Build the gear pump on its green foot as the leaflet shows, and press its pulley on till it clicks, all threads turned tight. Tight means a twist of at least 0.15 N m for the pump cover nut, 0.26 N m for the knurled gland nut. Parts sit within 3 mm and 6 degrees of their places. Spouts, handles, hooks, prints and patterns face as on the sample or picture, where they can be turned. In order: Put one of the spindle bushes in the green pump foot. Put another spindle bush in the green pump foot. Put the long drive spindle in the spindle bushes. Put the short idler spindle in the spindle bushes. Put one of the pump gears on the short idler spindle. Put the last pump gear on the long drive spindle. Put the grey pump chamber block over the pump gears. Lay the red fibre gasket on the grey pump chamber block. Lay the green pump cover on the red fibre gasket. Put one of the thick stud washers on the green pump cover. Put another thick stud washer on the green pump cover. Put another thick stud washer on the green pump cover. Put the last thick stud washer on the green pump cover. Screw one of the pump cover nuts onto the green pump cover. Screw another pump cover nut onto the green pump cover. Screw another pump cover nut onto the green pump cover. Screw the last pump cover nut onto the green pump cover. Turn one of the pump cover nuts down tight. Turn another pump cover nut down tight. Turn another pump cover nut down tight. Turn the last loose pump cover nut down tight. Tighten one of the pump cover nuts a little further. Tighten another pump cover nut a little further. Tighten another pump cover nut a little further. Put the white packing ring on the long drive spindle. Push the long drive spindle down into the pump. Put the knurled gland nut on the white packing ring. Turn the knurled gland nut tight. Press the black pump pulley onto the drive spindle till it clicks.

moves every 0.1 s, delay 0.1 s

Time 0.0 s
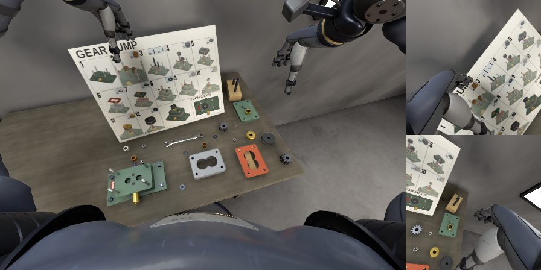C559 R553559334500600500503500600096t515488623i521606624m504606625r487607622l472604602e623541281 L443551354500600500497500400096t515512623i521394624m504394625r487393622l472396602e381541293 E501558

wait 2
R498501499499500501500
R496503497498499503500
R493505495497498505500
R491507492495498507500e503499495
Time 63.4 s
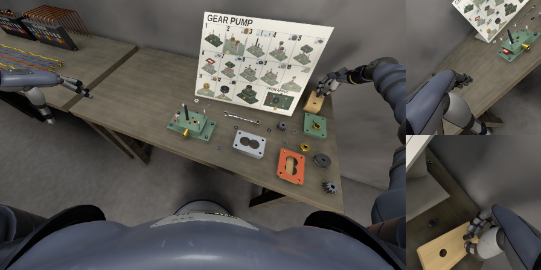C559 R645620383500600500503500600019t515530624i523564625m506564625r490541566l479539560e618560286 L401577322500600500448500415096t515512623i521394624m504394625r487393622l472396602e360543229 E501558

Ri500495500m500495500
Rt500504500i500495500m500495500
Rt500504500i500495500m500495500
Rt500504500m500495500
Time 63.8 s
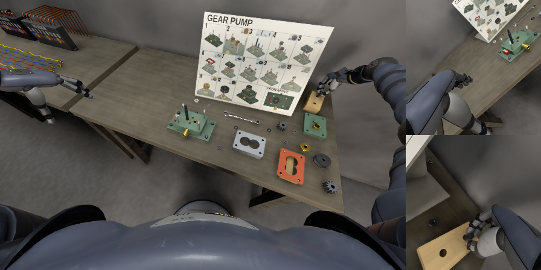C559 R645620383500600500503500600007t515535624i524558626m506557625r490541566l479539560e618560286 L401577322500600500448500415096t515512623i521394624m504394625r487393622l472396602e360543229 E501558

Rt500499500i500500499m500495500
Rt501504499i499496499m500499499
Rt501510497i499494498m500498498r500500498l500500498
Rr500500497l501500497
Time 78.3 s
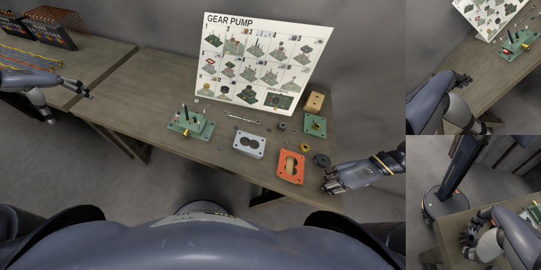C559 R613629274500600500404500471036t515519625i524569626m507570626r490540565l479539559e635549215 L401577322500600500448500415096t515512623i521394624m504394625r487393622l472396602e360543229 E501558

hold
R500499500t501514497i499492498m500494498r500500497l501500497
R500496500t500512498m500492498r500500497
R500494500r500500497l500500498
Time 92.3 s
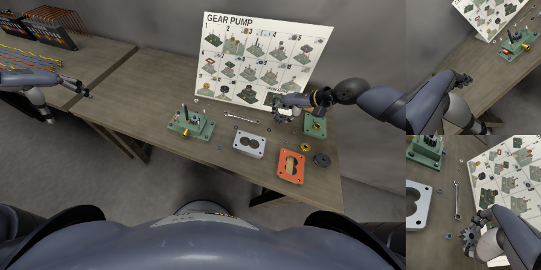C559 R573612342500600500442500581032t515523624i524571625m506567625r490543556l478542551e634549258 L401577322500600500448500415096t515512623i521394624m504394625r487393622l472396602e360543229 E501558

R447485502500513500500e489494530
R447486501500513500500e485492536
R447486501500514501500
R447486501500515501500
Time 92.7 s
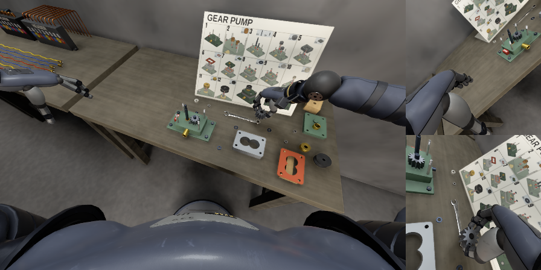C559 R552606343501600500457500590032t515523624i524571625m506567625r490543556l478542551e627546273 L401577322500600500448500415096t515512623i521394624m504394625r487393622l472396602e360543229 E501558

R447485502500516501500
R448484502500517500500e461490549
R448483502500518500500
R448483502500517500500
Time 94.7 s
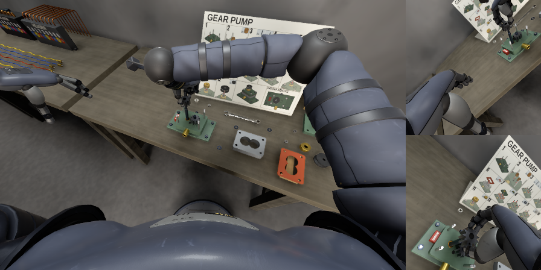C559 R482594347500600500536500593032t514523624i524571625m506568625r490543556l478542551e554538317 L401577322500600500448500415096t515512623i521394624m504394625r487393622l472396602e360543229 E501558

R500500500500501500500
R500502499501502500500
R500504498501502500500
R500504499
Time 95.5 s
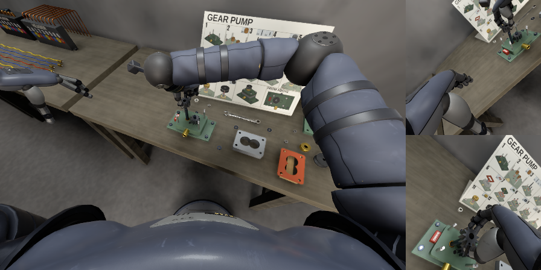C559 R482597346500600501538499592032t515523624i524571625m506568625r490543556l478542551e553540317 L401577322500600500448500415096t515512623i521394624m504394625r487393622l472396602e360543229 E501558

R501508500
R500507500
R500506500
R500504500
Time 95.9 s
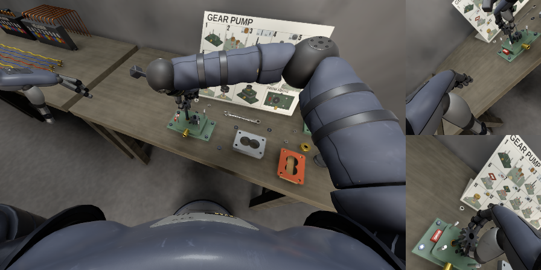C559 R482600346500600501538499592032t515523624i524571625m506568625r490543556l478542551e552542317 L401577322500600500448500415096t515512623i521394624m504394625r487393622l472396602e360543229 E501558

R500503500t503513498i498490498
R500502500
R501504499
R501507499
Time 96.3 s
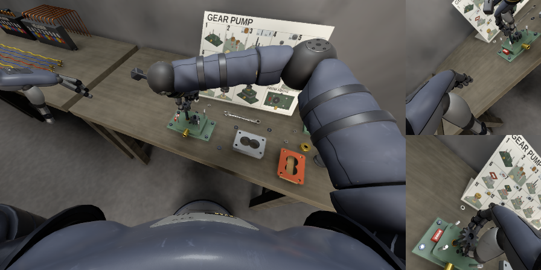C559 R482602346500600501538499592032t516522625i524571625m506567625r490543556l478542551e552543317 L401577322500600500448500415096t515512623i521394624m504394625r487393622l472396602e360543229 E501558

R500511500
R500514500
R500515500t501514497
R500514500
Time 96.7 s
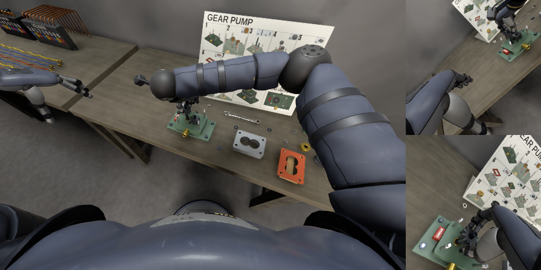C559 R482608346500600501538499592032t516522625i524571625m506567625r490543556l478542551e552547317 L401577322500600500448500415096t515512623i521394624m504394625r487393622l472396602e360543229 E501558

R500511500
R500508500
R500506499
R500504499
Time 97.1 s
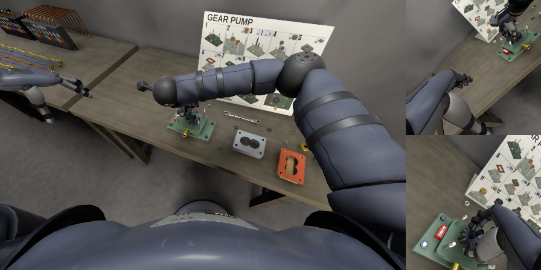C559 R482612346500600501538499592032t516522625i524571625m506567625r490543556l478542551e552549317 L401577322500600500448500415096t515512623i521394624m504394625r487393622l472396602e360543229 E501558

R500504500
R500506500
R501509500e499501500
R501510500
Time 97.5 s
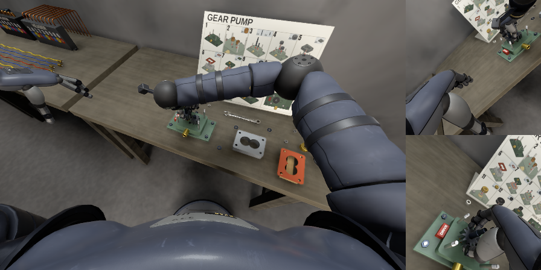C559 R482615347500600501538499592032t516522625i524571625m506567625r490543556l478542551e551550317 L401577322500600500448500415096t515512623i521394624m504394625r487393622l472396602e360543229 E501558

R500508500
R500505499
R500503499
Rt500514497
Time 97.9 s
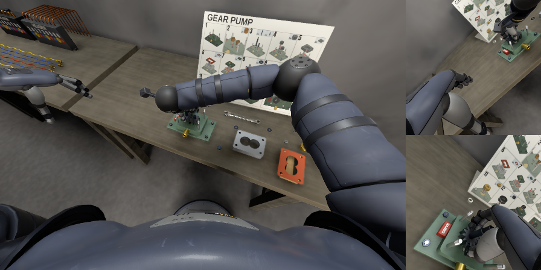C559 R482618346500600501538499592032t516522625i524571625m506567625r490543556l478542551e551552317 L401577322500600500448500415096t515512623i521394624m504394625r487393622l472396602e360543229 E501558

R500500500
hold
hold
R501500500t501507499i499495499m500498500
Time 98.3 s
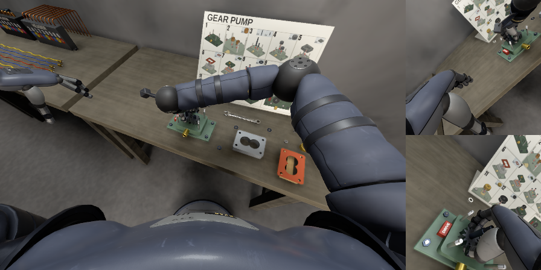C559 R482618347500600501538499592032t515522624i524571625m506567625r490543556l478542551e551552317 L401577322500600500448500415096t515512623i521394624m504394625r487393622l472396602e360543229 E501558

Rt501500500i500499500m500499500
Rt500498500i500501500m500501500
Rt500497500i500503500m500503500
Rt500497500i500504500m500504500
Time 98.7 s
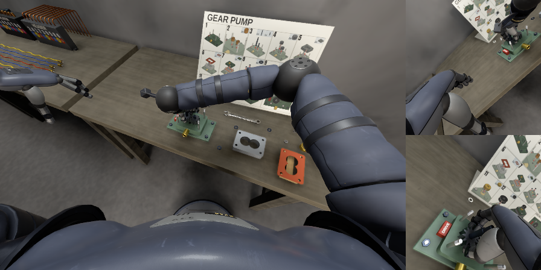C559 R482618347500600501538499592036t515520625i524573625m506569625r490543556l478542551e551552317 L401577322500600500448500415096t515512623i521394624m504394625r487393622l472396602e360543229 E501558

R500498500t500495500i500506500m500508500r500499502l500499501
R500494500t500497500i500503500r500500504l501497503
R500491500r500499504l500499504
R500488499l500499503
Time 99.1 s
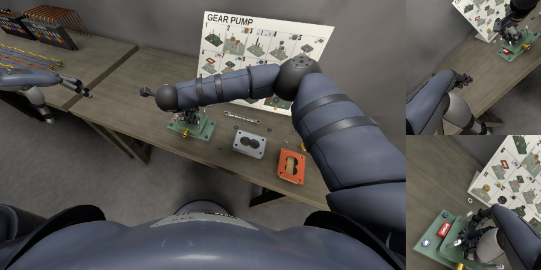C559 R482616347500600501538499592046t515516625i524578625m506577625r490543559l478540554e551551317 L401577322500600500448500415096t515512623i521394624m504394625r487393622l472396602e360543229 E501558

R500487499r500497504l500501504
R500492500r500498504l501499504
Rl501499504
R500500500r500500502
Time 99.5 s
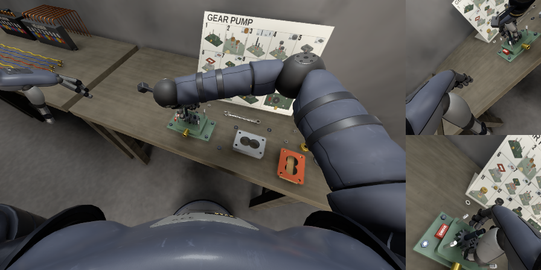C559 R482612347500600501538499592046t515516625i524578625m506577625r490540564l479539559e552549317 L401577322500600500448500415096t515512623i521394624m504394625r487393622l472396602e360543229 E501558

Rr500500502
R501498499t500496500i500504500m500504500
R506491497t500488500i500512500m500513500
R513483495t500480500i500520500m500520500
R523478490500499500500t500476498i499520500m500524500e525484500
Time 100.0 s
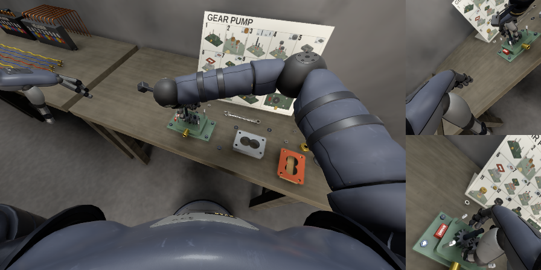C559 R484610346500600501538499592063t515508625i524586626m506586626r490540566l479539560e555547317 L401577322500600500448500415096t515512623i521394624m504394625r487393622l472396602e360543229 E501558

R533476486500498500500e534482498 Le500500500
R541479485500499500500i500508498e541483495
R546485485499502500500
R548491487499504500500
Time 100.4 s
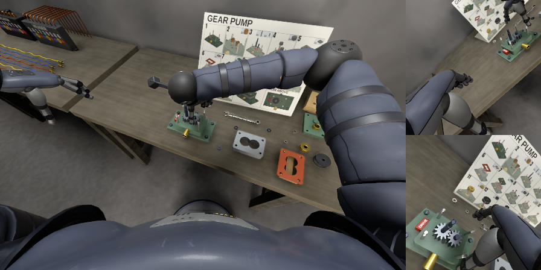C559 R501600339500600502538499593096t515488623i524605624m506606626r490540566l479539560e572541315 L401577322500600500448500415096t515512623i521394624m504394625r487393622l472396602e360543229 E501558

R549501487499505499500
R549508485499504499500
R547511482e544502482
R545513479500499500500e545502478
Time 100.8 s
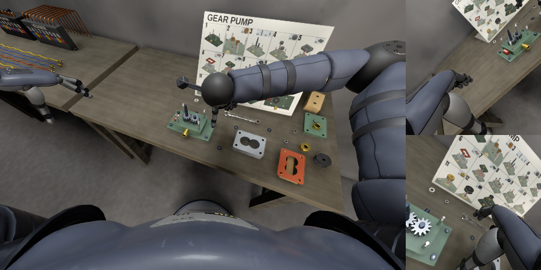C559 R519602333500600501542499591096t515487623i524606624m506606625r490540566l479539560e591542309 L401577322500600500448500415096t515512623i521394624m504394625r487393622l472396602e360544229 E501558

R544514478500498500500e544505475 Le500498499
R542517478499497500500e542508472
R541521479499497500500
R535526482
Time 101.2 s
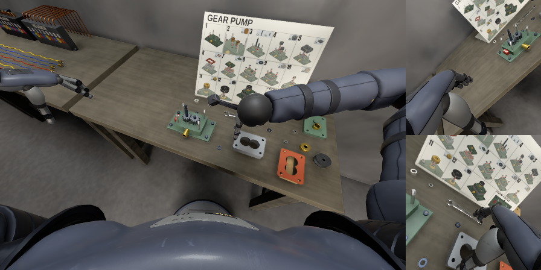C559 R540611323500600501539500592096t515487623i524606624m506606625r490540566l479539560e610547296 L401578322500600500448500415096t515512623i521394624m504394625r487393622l472396602e360543229 E501558

R526528486500498500500
R514526492
R505521497
R500512500
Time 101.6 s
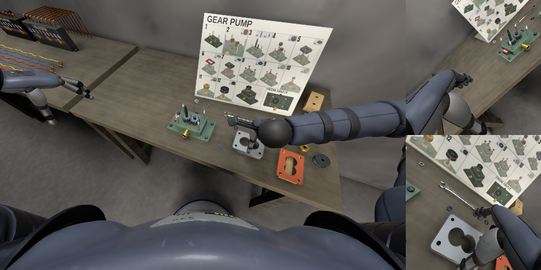C559 R547621319500600501537500593096t515487623i524606624m506606625r490540566l479539560e616553289 L401578322500600500448500415096t515512623i521394624m504394625r487393622l472396602e360543229 E501558

hold
hold
hold
hold
hold
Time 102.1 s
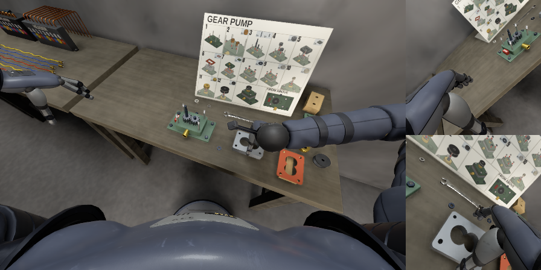C559 R547623319500600501537500593096t515487623i524606624m506606625r490540566l479539560e616553289 L401578322500600500448500415096t515512623i521394624m504394625r487393622l472396602e360543229 E501558

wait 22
R501504500
R501508500
R500512500
R500513500
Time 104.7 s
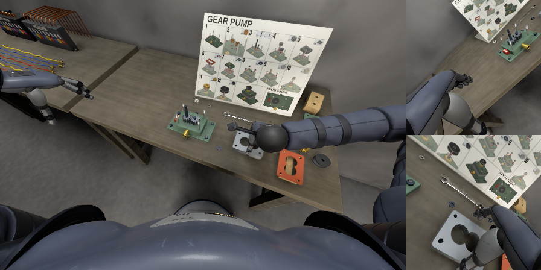C559 R548627319500600501537500593096t515487623i524606624m506606625r490540566l479539560e616555290 L401578322500600500448500415096t515512623i521394624m504394625r487393622l472396602e360543229 E501558

R500512500
R500509500
hold
hold
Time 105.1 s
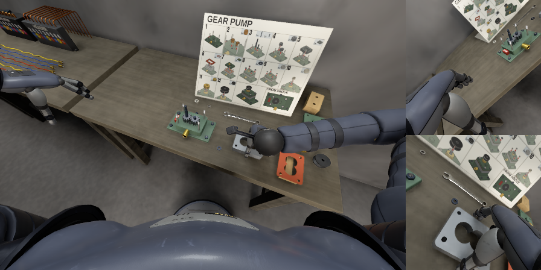C559 R548630319500600500537500593096t515487623i524606624m506606625r490540566l479539560e615557290 L401578322500600500448500415096t515512623i521394624m504394625r487393622l472396602e360543229 E501558

R500500500
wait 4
Rt500510502i500490502m500495500
hold
Rt500508501i500492501m500496500
Rt501500500i499500500m500495500
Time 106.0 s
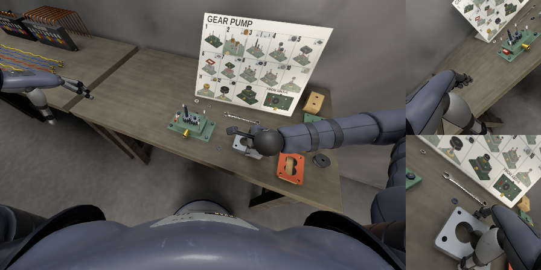C559 R548630319500600500537500593091t515494624i524599625m506601625r490540566l479539560e615557290 L401578322500600500448500415096t515512623i521394624m504394625r487393622l472396602e360543229 E501558

hold
Rm500495500
Rt500512502i500494501m500497500
Rt500527502i500487502m500490500r500500498l500500498
Rt501540500i500480502m500483500r500500497l501500497
Rt501540499i499480502m500481499r500500497
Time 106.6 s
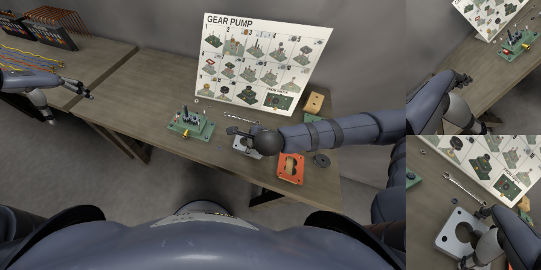C559 R548630319500600500537500593087t515496625i524598625m507598625r490540563l479539557e616557290 L401578322500600500448500415096t515512623i521394624m504394625r487393622l472396602e360543229 E501558

R500499500i499479501r500500497l501501497
R500496500r500500497
R500493500r500500497l500500498
R500489500r500500497l500500498
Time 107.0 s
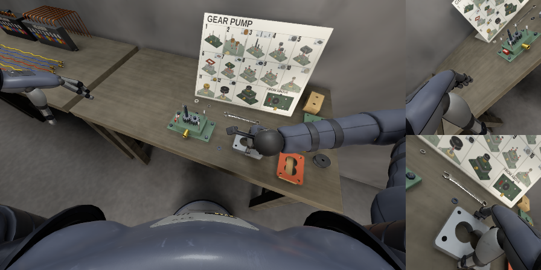C559 R548629318500600500537500593087t515496625i524598625m507598625r490540560l479540555e615557289 L401578321500600500448500415096t515512623i521394624m504394625r487393622l472396602e360543228 E501558

R499486500
R499485500r500501498l500501498
R499483500500500499500
R500487500e501491501
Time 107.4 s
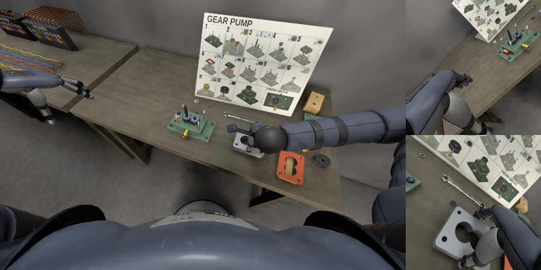C559 R548624319500600500537500593087t515496625i524598625m507598625r490541558l479540552e616555289 L401578322500600500448500415096t515512623i521394624m504394625r487393622l472396602e360543228 E501558

Rr500501499l500501499e501492501
hold
hold
R492489503m499481499r499501499l500501499
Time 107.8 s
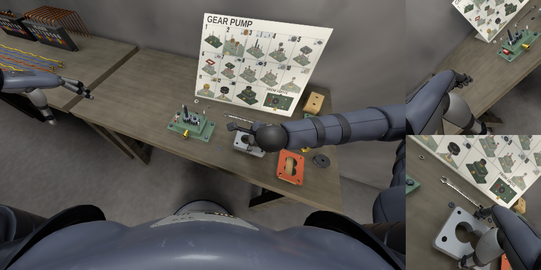C559 R548625319500600500537500593087t515496625i524598625m507598625r490541557l478541552e616554290 L401578322500600500448500415096t515512623i521394624m504394625r487393622l472396602e360543228 E501558

R483481508
R473473514501501500500
R466470517
R461467518500501500500e465485529
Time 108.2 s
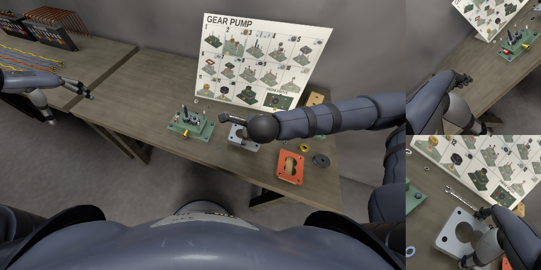C559 R535615325500600500538500592087t515496625i524598625m506598625r490542556l478542551e607551298 L401578321500600500448500415096t515512623i521394624m504394625r487393622l472396602e360543228 E501558

R460467516e461484526
R458468514500501500500e460485524 Le500500500
R457469512e458486522 Le500499499
R456471512e457483518
